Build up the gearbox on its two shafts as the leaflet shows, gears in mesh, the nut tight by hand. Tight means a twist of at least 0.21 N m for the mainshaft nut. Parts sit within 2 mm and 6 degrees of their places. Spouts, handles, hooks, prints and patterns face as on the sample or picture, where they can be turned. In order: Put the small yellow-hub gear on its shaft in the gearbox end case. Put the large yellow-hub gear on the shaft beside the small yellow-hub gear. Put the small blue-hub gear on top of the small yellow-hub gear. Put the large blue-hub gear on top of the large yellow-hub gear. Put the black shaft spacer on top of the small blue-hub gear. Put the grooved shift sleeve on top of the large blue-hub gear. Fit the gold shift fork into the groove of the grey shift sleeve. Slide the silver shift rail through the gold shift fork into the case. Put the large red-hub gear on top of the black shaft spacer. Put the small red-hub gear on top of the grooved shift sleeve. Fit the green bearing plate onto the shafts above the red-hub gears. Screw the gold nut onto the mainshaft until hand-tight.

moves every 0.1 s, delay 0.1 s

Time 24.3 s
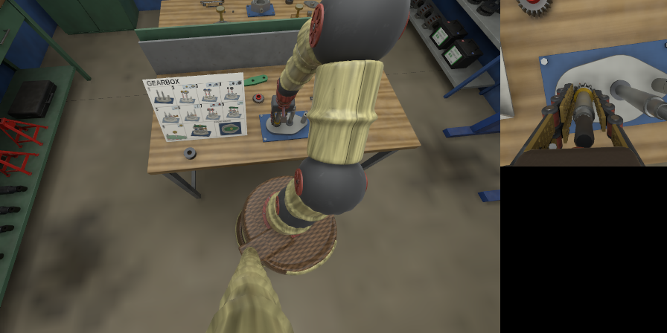C569 R533694387500598518600499502035e534542313

hold
R500498498
hold
hold
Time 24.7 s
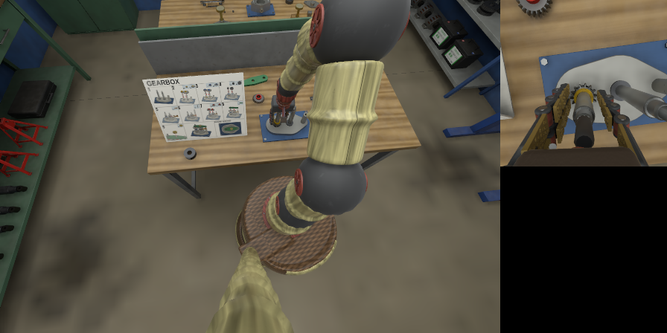C569 R533694387500598519600499502045e534541313

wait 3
R500498498
hold
R500498499
hold
hold
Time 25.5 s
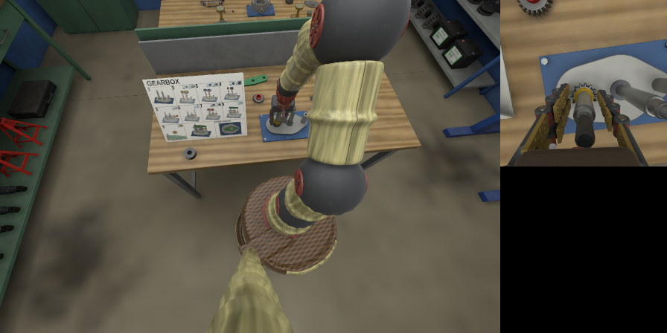C569 R533694387500598519600499502045e534541312

R500491499500500500505
R500482499
R500470498
R500461498
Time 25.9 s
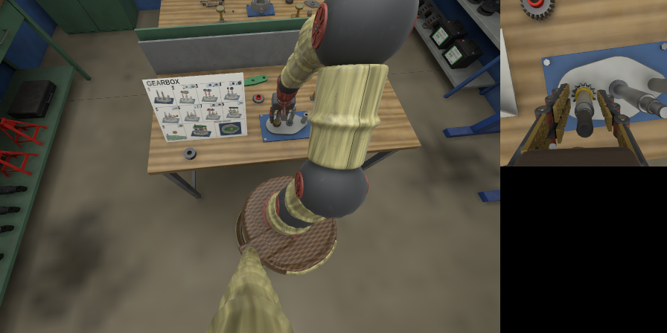C569 R533689386500598518600499502047e534540309

R500453499
R501449500
R507448501499503500500
R515450501499505500500
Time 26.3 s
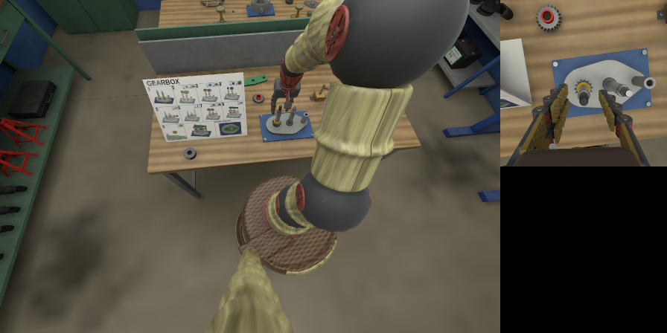C569 R534669387500598519600499502050e535533296

R529460501499507500500
R541472502499508500500
R549486503499508500500
R553495503500509500500
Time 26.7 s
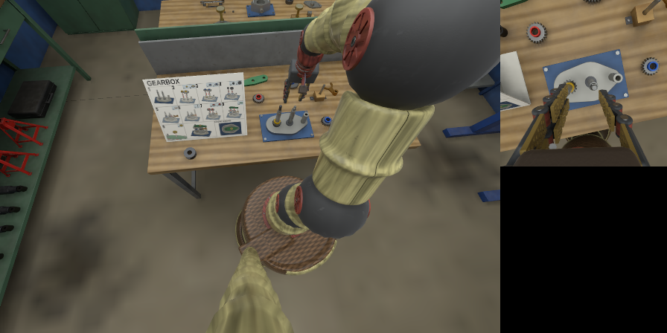C569 R547654388502598518600500492050e537530288

R553504502500510500500
R553508502500510499500
R552512502499510499500
R551514503499511499500
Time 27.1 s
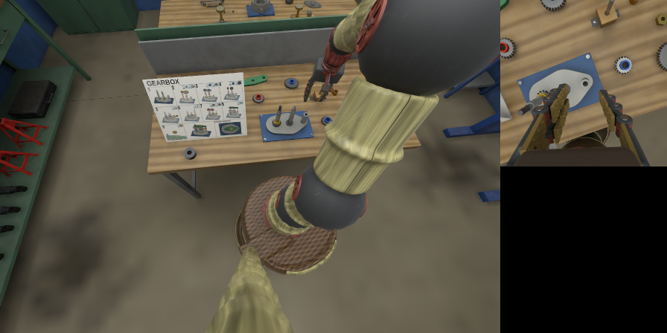C569 R570657389503599517598501478049e541531293

R550517502500511499500
R549518501500511499500
R549519501500511499500
R548521501500510499500
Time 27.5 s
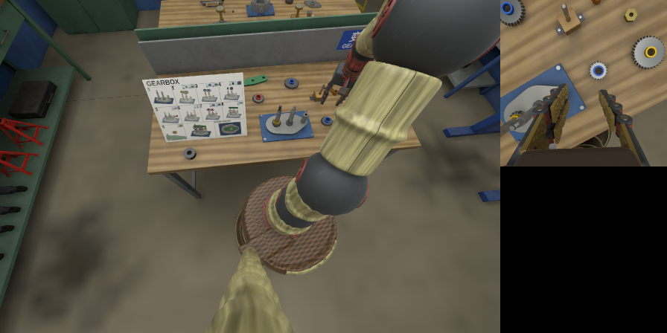C569 R591664391505599515593501463050e549535302

R548522501500510499500
R548523501500510499500
R547524502500510499500
R546524502500510499500
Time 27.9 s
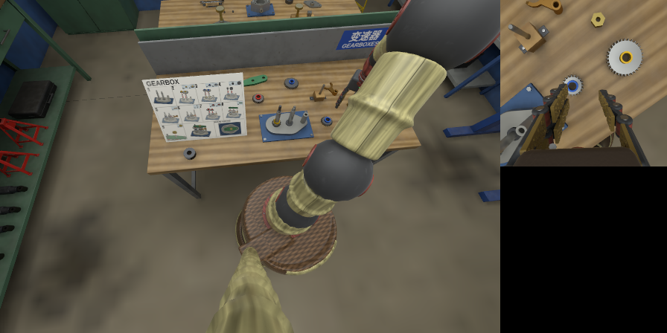C569 R612674392507599513586501449050e560541311

R546525501500509499500
R545526501500508499500
R541525501500507499500
R535522501501506499500
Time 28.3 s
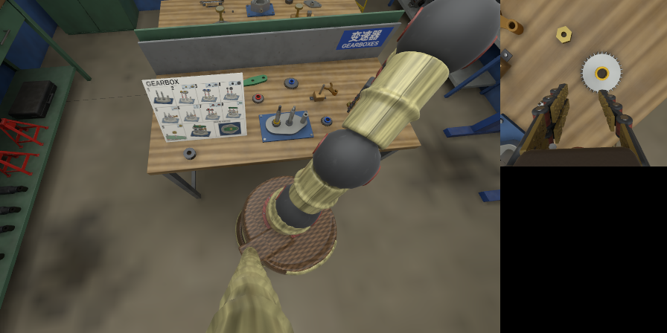C569 R631686393508599511579500439050e573550320

R525517500501504499500
R515512499
R507506499500501499500
R502501499
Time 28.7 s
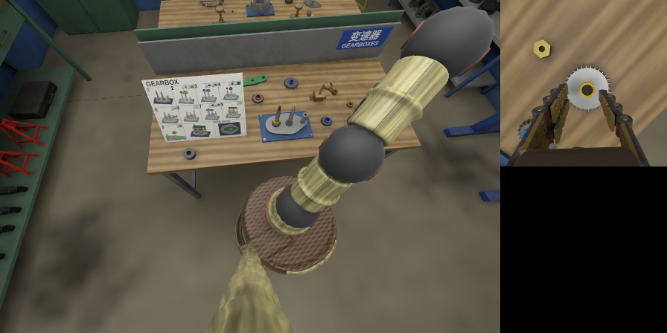C569 R640693393509599511576500435049e580557324

hold
hold
hold
hold
R501505498
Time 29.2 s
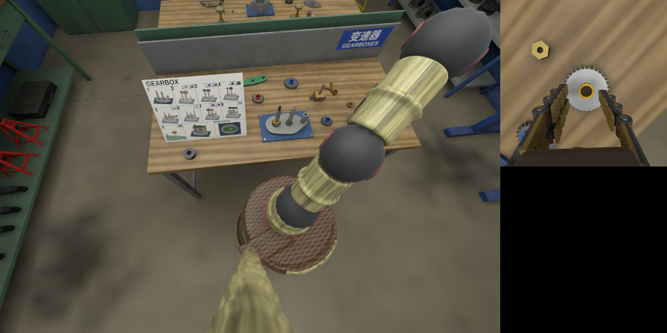C569 R641693394510599511576500435049e581558325

R502511497
R502515497
R502515498
R500514498
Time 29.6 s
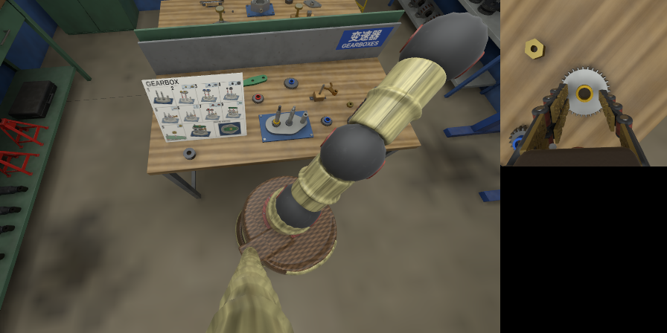C569 R642699393509599511576500435050e583560326

R499511498
hold
R500499499
hold
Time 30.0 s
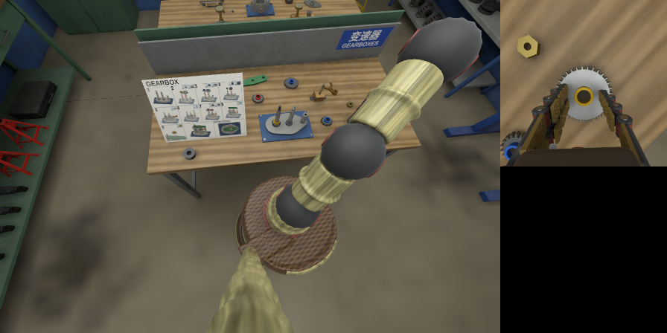C569 R642703393510599511576500435050e584563327

hold
R500498499501500500460
R500498499501500500460
R499498498500500500460
hold
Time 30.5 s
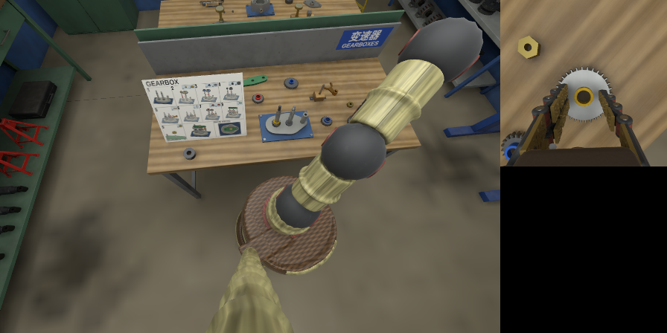C569 R642703393510599512576501435050e584563327

hold
R500498499500500500460
R500498499500500500463
hold
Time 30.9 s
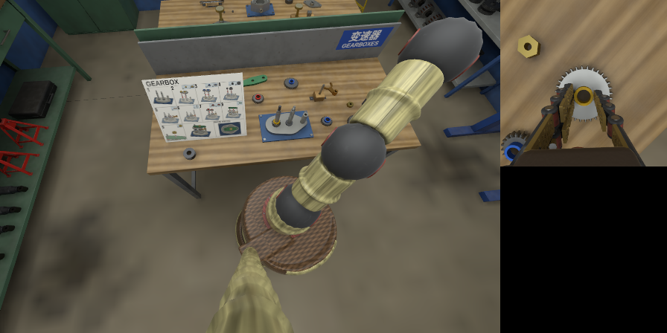C569 R642703393510599511576500435031e584563327

hold
hold
hold
hold
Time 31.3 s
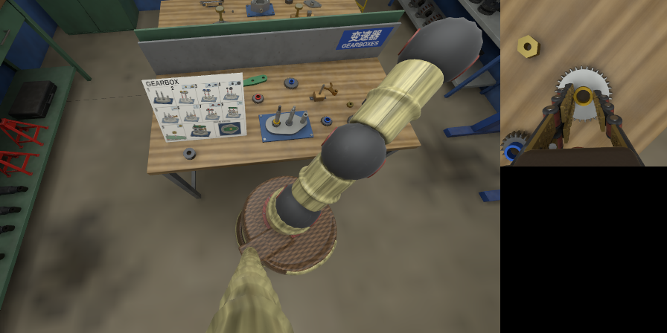C569 R642703393510599511576500435030e584563327

R500491499
R498482499
R492468499501498499500
R482458498501496499500
R470457497500495500500
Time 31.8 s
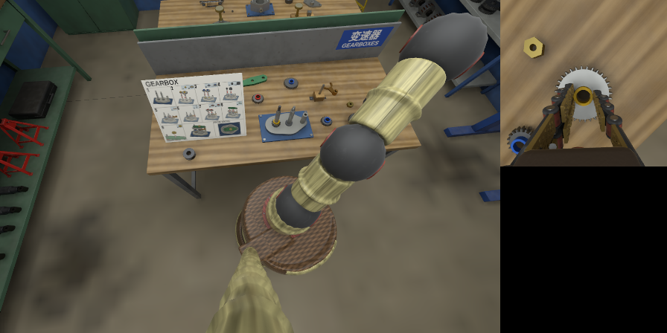C569 R640697392510599512576500436030e581559324

R461462497500494500500
R456468497500493500500
R454471497500492501500
R452474496499492501500
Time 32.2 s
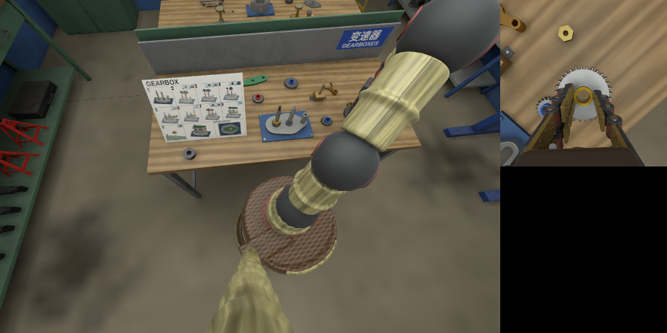C569 R625682392510599513582500443030e569548317

R451475496500491501500
R450477497500491501500
R449478497500491501500
R449480497500491500500
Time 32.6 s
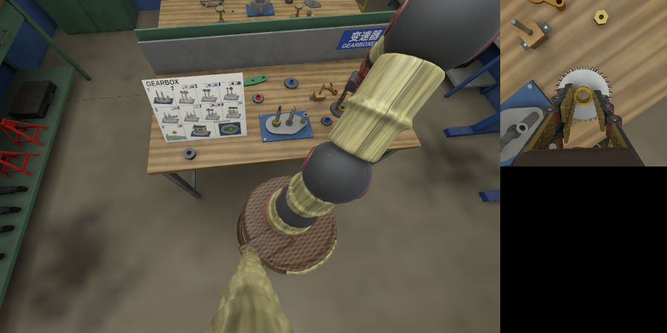C569 R604672391507599514589500454030e557540309

R449480497500491500500
R448481496500491501500
R448482496500492501500
R448484496500492501500
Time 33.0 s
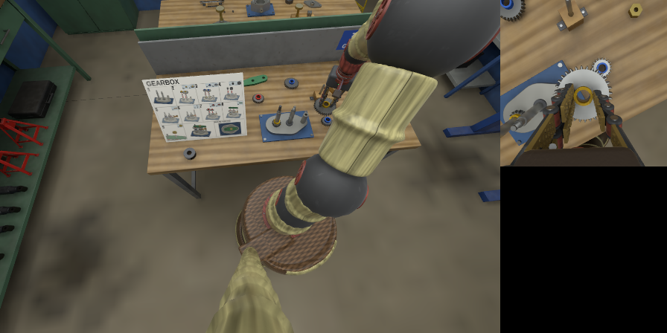C569 R582665390506599514594499466030e547535301

R448485497500493501500
R451487497500494501500
R457489497500495501500
R468493498500496501500
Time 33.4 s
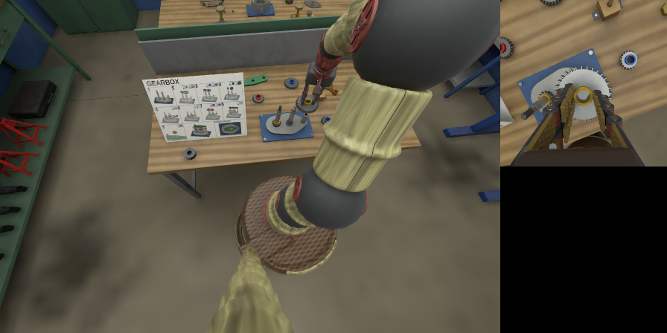C569 R560660388504599514597499476030e540532294

R479495499
R490497499500499501500
R497497499
hold
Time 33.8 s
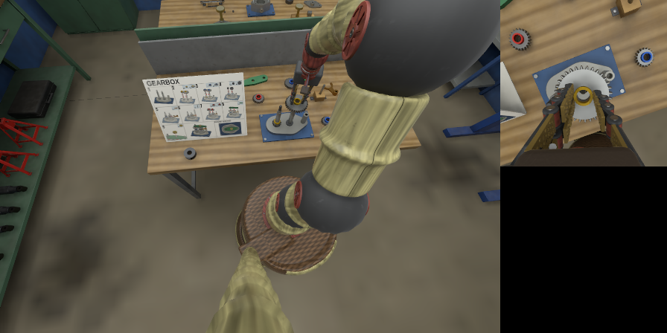C569 R551659388503599514598500479030e538532292

hold
R500503499501499499500
R499511499501498499500
R499517498
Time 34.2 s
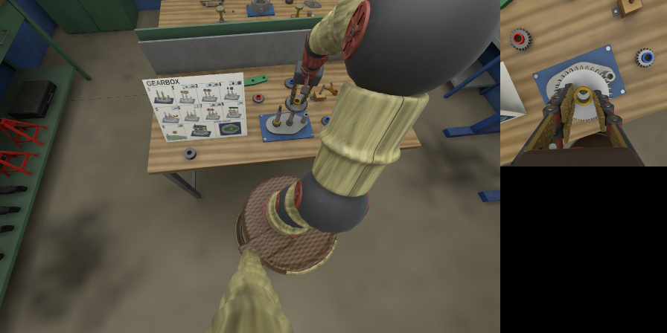C569 R551660388503599515598500480030e538532293

R500519498500499500500
R500516498
R500512499
R499516498
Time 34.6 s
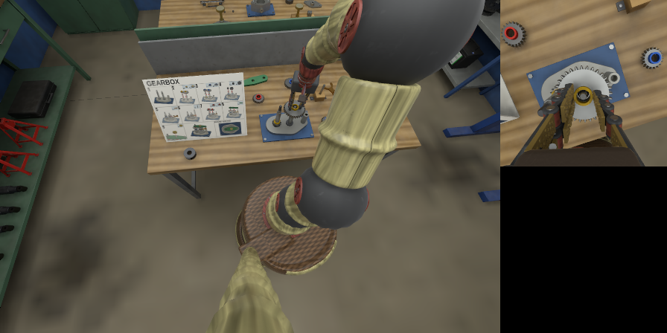C569 R551670388503599515598500482030e538534298

R500523499
R500528499
R499530499
R499525499
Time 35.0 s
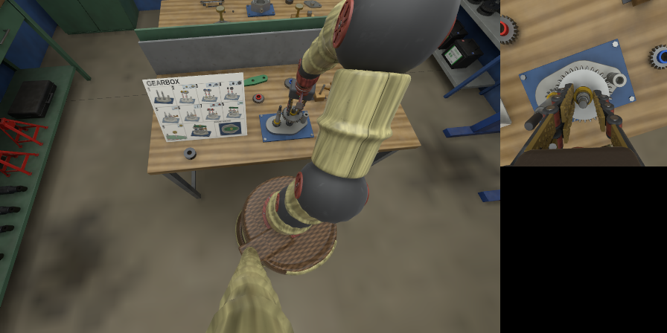C569 R551681388503599515598500482030e539537305

R500518499
R500510498
R499508498
R499506498
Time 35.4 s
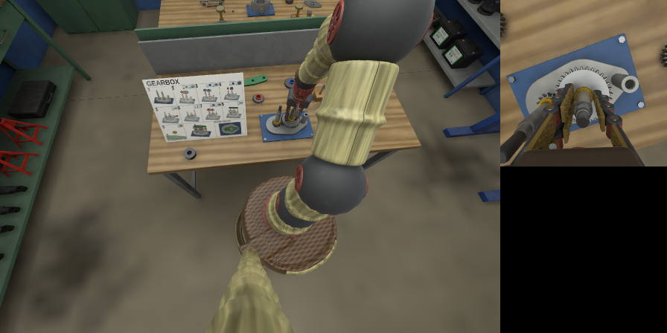C569 R551691388503599515598500482031e540541312

R500505499
R500501499
hold
hold
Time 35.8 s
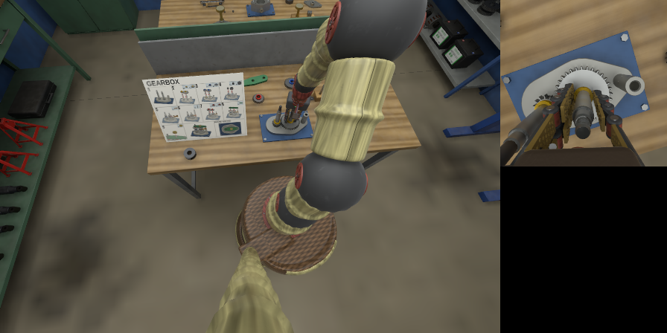C569 R551694388503599515598500482031e540543314

R500500498500500500514
hold
hold
hold
hold
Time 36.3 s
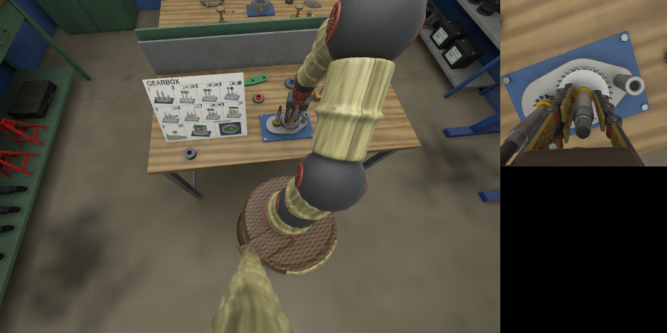C569 R551694388503599515598500482031e540543315

hold
hold
R499499499
hold
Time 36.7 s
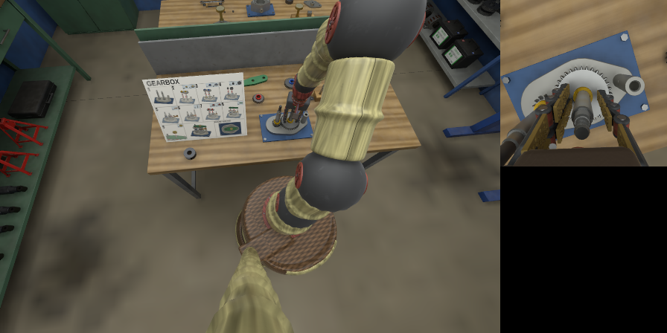C569 R551694388503599515598500482044e540543315

hold
hold
R500492498500500500505
R500483498
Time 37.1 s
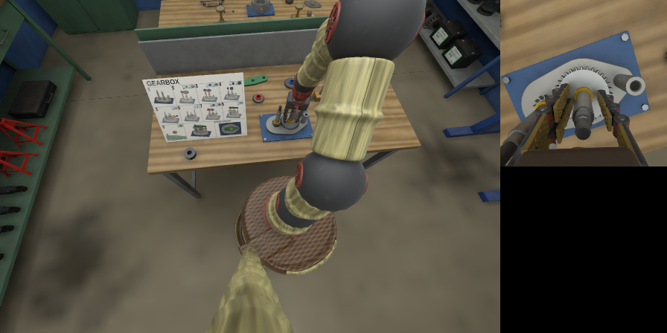C569 R550694388503599514598500482044e540543315

R500470499
R500460499
R501453499500501500500
R503449500500503500500
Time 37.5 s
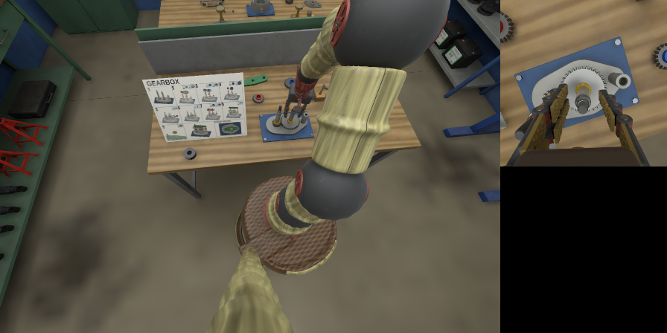C569 R551681388503599515598500482050e539538307

R512450501500504500500
R523457503500505500500
R536475504500506500500
R545494506501507500500
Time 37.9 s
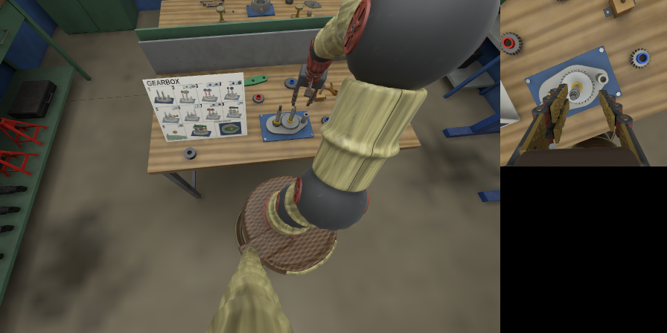C569 R558662390504599515597500475050e539533296

R548512506501507499500
R547523505500507499500
R543529504500507499500
R541532504501507499500
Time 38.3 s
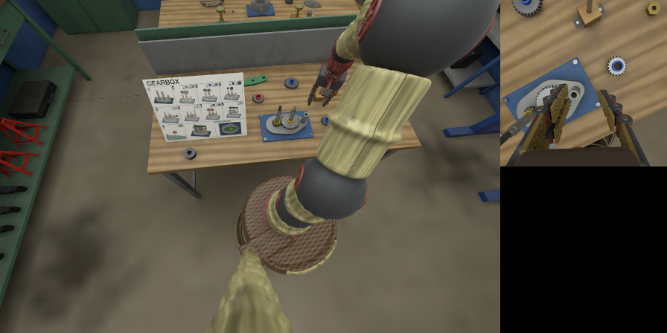C569 R577668392505599515594501466050e545535302

R538534503501507499500
R536535503501506498500
R532534503501505498500
R527530502501504499500
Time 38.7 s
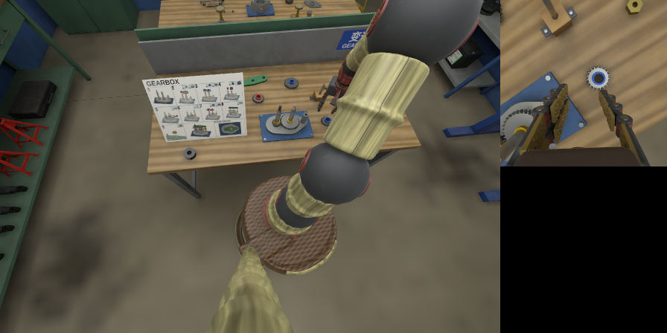C569 R593683394507599515590500457050e554542313

R518523501501503499500
R511516500501502499500
R505507499
hold
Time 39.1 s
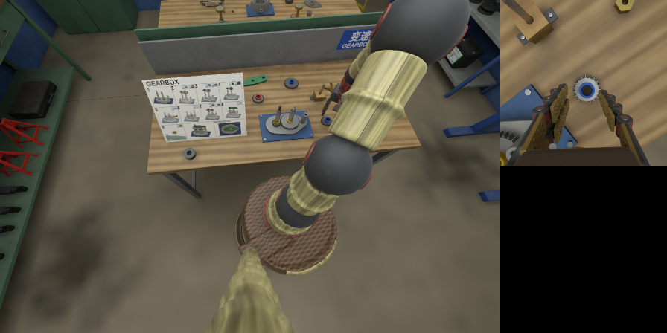C569 R600693395508598515589500454050e561548320

hold
hold
R501505499
R502512499
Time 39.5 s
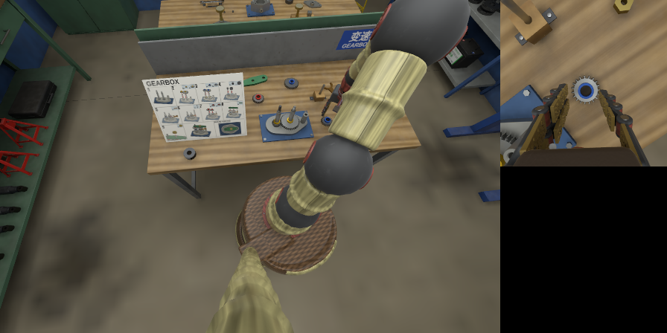C569 R601693395508598516589500454050e561549321

R502516498
R502515498
R501513498
R500510498
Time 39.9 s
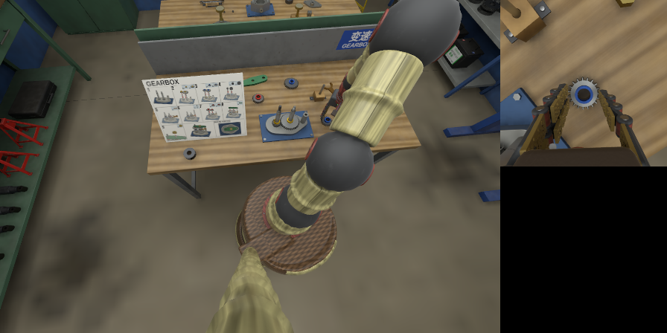C569 R602701395508598515588500453050e563552324

R499505499
hold
hold
hold
R500498499500500500460
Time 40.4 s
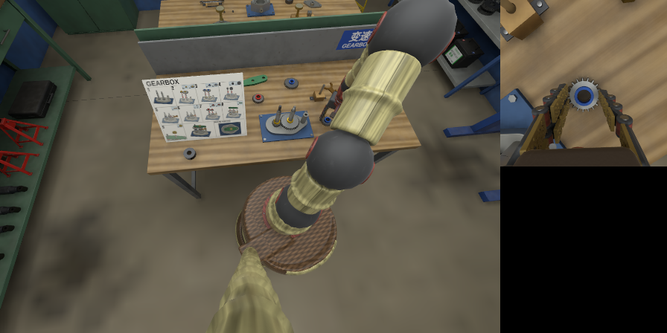C569 R602703395508598516589500453050e564554326

R500498499500500500460
R500498499500500500460
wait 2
R500498498501500500460
R500498498501500500460
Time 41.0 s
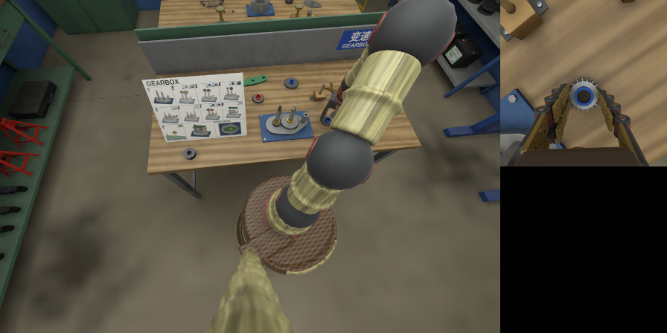C569 R602703395508598516589500454043e564554326

R499498499500500500465
hold
hold
hold
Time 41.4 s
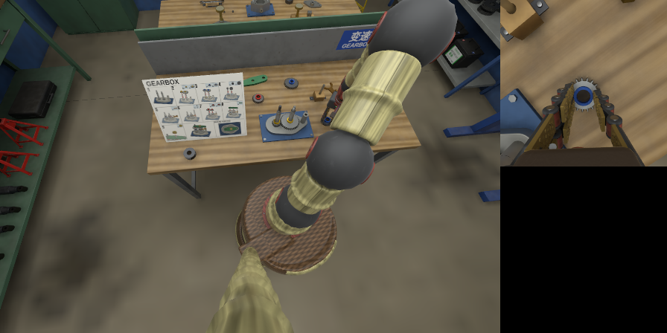C569 R602703395508598516589500453030e564554326

hold
R500491498
R499483498
R492472498500498500500
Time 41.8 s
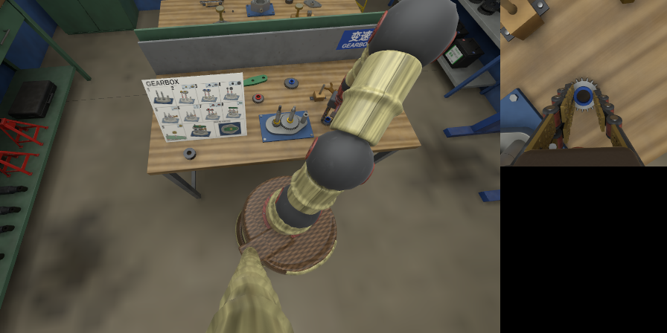C569 R602701395508598516589500453030e564553325

R483464497500495500500
R474460496500492499500
R467460495500491500500
R463463494500490500500
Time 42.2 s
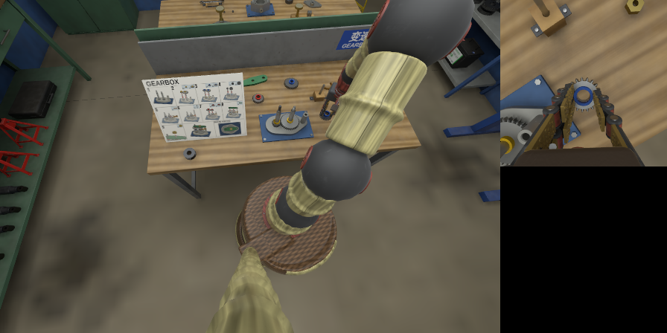C569 R593687394508598517592499461030e557545317

R461464495500489501500
R459466494500488501500
R459467494500488501500
R458468494500487501500
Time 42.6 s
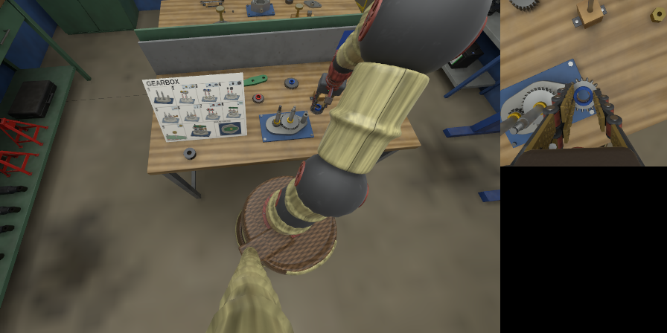C569 R576672391505598518597499477030e547537305

R457469494500487501500
R455471494500488500500
R454473494500488500500
R453475494500489501500
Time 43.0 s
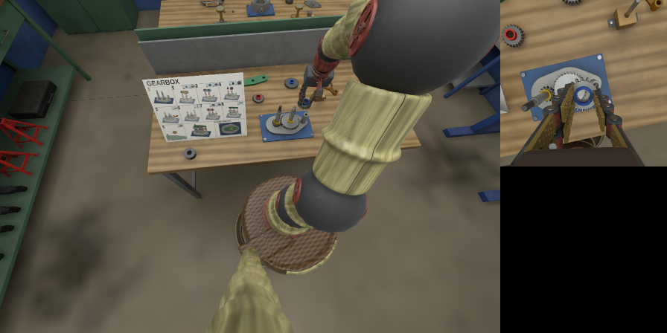C569 R558660389502598518600499495030e540532294

R453479493499490501500
R456487493499491501500
R461495495500492501500
R474504497500495501500
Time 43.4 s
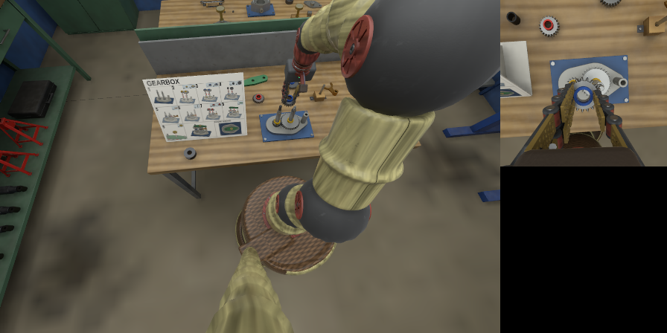C569 R539653387500598518600499510030e536530286

R488510498500497501500
R497508499
hold
hold
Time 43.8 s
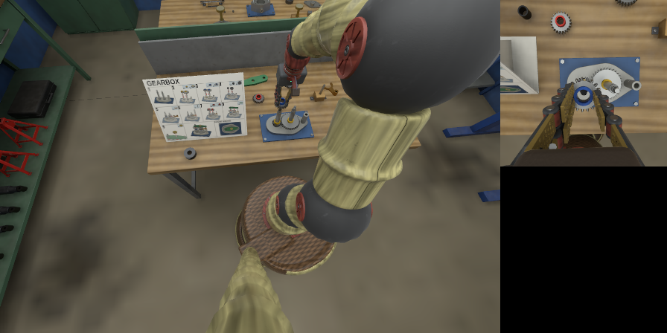C569 R534657386498598517599499514030e535531287

hold
R500505499
R500513499
R500521499
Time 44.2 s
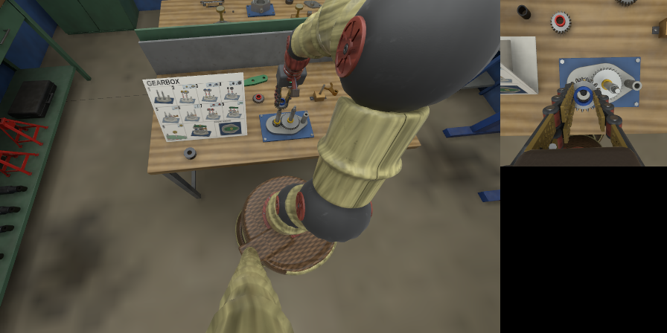C569 R534659386498598518599500514030e535531288

R500523499
R500520498
R500516498
R500515499
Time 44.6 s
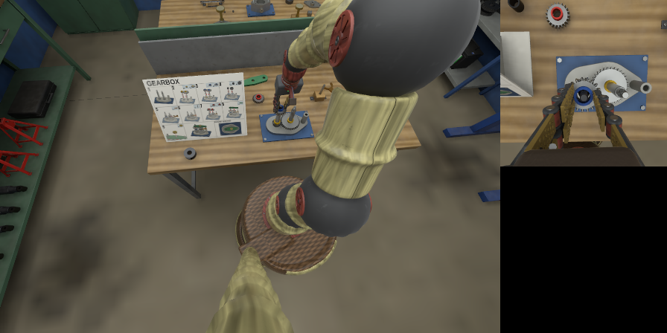C569 R533669386498598517599500514030e535533293

R500518499
R500524499
R500529499
R500525499
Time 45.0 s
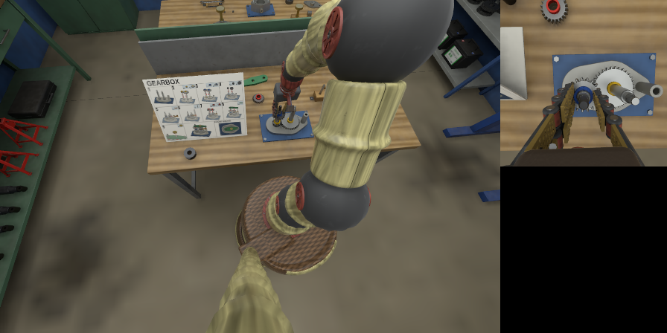C569 R533679386498598517599500514030e535536300

R500518499
R500511499
R500508499
R500503499
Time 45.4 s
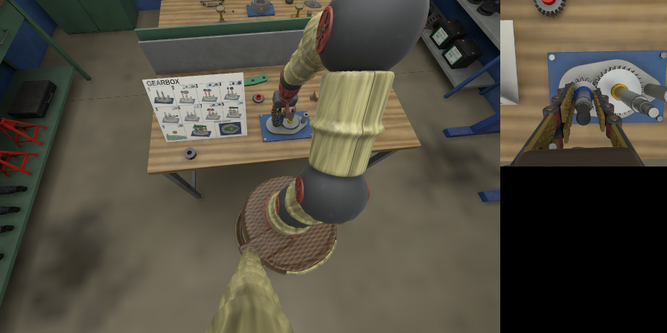C569 R534688386498598517599499514030e535539306

hold
hold
R500500499500500501515
hold
hold
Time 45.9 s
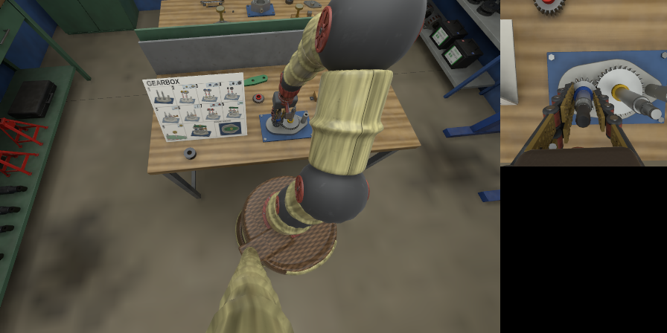C569 R534688386498598518599500514030e535539307

hold
hold
hold
hold
